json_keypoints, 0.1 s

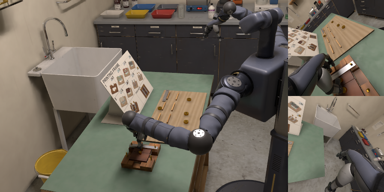R 538 -246 293, 0 0 -100, 100 0 0, 96, tips 15 -12 123, 21 106 124, 4 106 125, -13 107 122, -28 104 102. L 315 535 51, -1 7 -100, -53 84 6, 25, tips 16 -19 107, 16 -75 108, 6 -43 74, -10 -40 66, -21 -39 59. Base. Camera -607 1228 966, 68 -54 -50, -65 -75 -8
{"right": {"points": [537.7, -246.2, 413.0, 479.6, -246.2, 293.0, 595.6, -246.2, 292.9], "thumb": [14.9, -12.0, 123.1], "index": [21.1, 105.6, 124.2], "middle": [3.9, 106.3, 125.3], "ring": [-12.5, 106.7, 121.6], "little": [-28.1, 104.3, 102.2]}, "left": {"points": [316.3, 527.2, 170.8, 303.2, 554.1, 52.5, 327.1, 516.4, 49.7], "thumb": [16.2, -19.3, 106.9], "index": [16.2, -74.8, 107.9], "middle": [6.3, -43.3, 74.2], "ring": [-9.8, -40.1, 65.8], "little": [-21.2, -38.8, 59.3]}, "base": [0.0, 0.0, 0.000]}

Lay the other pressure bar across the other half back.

{"right": {"points": [537.6, -246.7, 413.0, 479.5, -246.7, 293.0, 595.5, -246.6, 293.0]}, "left": {"points": [305.5, 506.0, 168.2, 286.0, 541.9, 53.1, 310.6, 503.8, 46.2], "thumb": [16.1, -18.6, 106.9], "index": [16.0, -75.6, 107.9], "middle": [6.3, -43.4, 73.6], "ring": [-9.9, -40.6, 65.6], "little": [-20.9, -38.9, 59.3]}}
